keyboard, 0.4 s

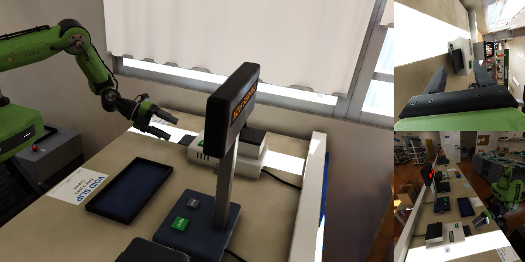R -57 534 1000, 92 35 -15, 34 -93 -13, 63. Camera 1457, 3 47 88, 100 -6 0

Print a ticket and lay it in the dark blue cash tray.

> d6 f2
